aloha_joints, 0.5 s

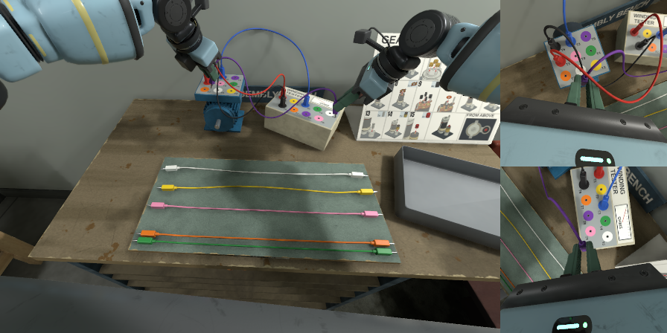R joints 118 34 -96 68 110 -63 -38, 668 -182 1020, 25 42 -87, 92 -40 6, 11. L joints 124 27 -100 68 89 -61 10, 711 161 1063, 49 -17 -86, -52 -84 -13, 11. Torso joints 442. Base. Camera 170 7 1349, 63 6 -77, 9 -100 0
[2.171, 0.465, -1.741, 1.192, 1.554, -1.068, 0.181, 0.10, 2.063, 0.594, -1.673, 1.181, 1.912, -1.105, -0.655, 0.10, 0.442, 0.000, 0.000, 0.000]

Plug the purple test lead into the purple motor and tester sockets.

[2.057, 0.297, -1.678, 0.862, 1.523, -0.809, 0.243, 0.00, 1.929, 0.513, -1.546, 1.011, 2.028, -0.948, -0.756, 0.00, 0.441, 0.000, 0.000, 0.000]
